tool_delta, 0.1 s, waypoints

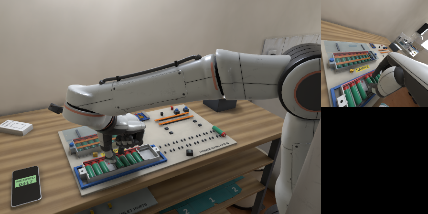R -111 481 632, -2 99 11, 42 -9 90, 10, tips 20 44 177, 22 88 178, 9 62 100, -14 58 87, -31 56 79. Base. Camera 1360, 2 45 89, 100 -4 0

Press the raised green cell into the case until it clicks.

R499501498518508427499t501500500i500501500m500500504r500500505l500498505 B500500500
